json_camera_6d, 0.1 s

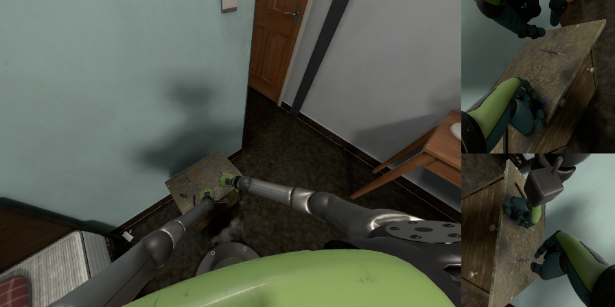R -22 165 926, 4 3 100, -100 0 4, 3, tips 15 34 124, 16 60 125, 6 43 75, -10 40 66, -22 39 60. L -121 285 971, 0 58 81, 17 80 -58, 12, tips 18 -28 106, 17 -68 107, 7 -43 72, -10 -40 63, -21 -38 57. Camera 949, 0 -59 -81
{"right": {"position": [-0.022, 0.165, 0.926], "rotation": [-0.004, 0.999, -0.032, -0.999, -0.003, 0.038], "gripper": 0.003, "thumb": [0.015, 0.034, 0.124], "index": [0.016, 0.060, 0.125], "middle": [0.006, 0.043, 0.075], "ring": [-0.010, 0.040, 0.066], "little": [-0.022, 0.039, 0.060]}, "left": {"position": [-0.121, 0.285, 0.971], "rotation": [0.986, -0.136, 0.098, 0.168, 0.800, -0.576], "gripper": 0.012, "thumb": [0.018, -0.028, 0.106], "index": [0.017, -0.068, 0.107], "middle": [0.007, -0.043, 0.072], "ring": [-0.010, -0.040, 0.063], "little": [-0.021, -0.038, 0.057]}}

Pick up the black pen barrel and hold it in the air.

{"right": {"position": [-0.022, 0.165, 0.926], "rotation": [-0.004, 0.999, -0.032, -0.999, -0.003, 0.038], "gripper": 0.003, "thumb": [0.015, 0.033, 0.125], "index": [0.016, 0.060, 0.125], "middle": [0.006, 0.043, 0.075], "ring": [-0.010, 0.040, 0.066], "little": [-0.021, 0.039, 0.060]}, "left": {"position": [-0.122, 0.285, 0.971], "rotation": [0.986, -0.137, 0.098, 0.168, 0.800, -0.576], "gripper": 0.014, "thumb": [0.017, -0.027, 0.107], "index": [0.017, -0.068, 0.108], "middle": [0.007, -0.043, 0.075], "ring": [-0.010, -0.040, 0.065], "little": [-0.021, -0.038, 0.060]}}
